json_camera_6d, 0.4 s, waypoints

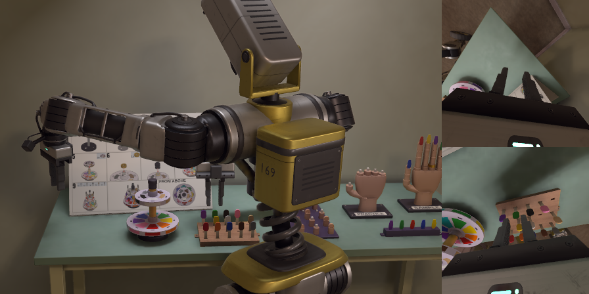R -19 160 1729, -1 99 14, 99 0 11, 24. L -460 104 1659, -2 95 31, -61 -26 75, 32. Base. Camera 774, 3 -95 -31
{"right": {"position": [-0.019, 0.160, 1.729], "rotation": [-0.106, -0.142, 0.984, 0.994, -0.003, 0.107], "gripper": 0.024}, "left": {"position": [-0.460, 0.104, 1.659], "rotation": [-0.791, 0.172, -0.587, -0.611, -0.259, 0.748], "gripper": 0.032}, "base": [0.000, 0.000, 0.000]}

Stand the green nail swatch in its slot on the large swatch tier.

{"right": {"position": [-0.018, 0.193, 1.737], "rotation": [-0.107, -0.138, 0.985, 0.994, -0.004, 0.107], "gripper": 0.024}, "left": {"position": [-0.460, 0.104, 1.660], "rotation": [-0.798, 0.170, -0.579, -0.603, -0.266, 0.752], "gripper": 0.032}, "base": [0.000, 0.000, 0.000]}
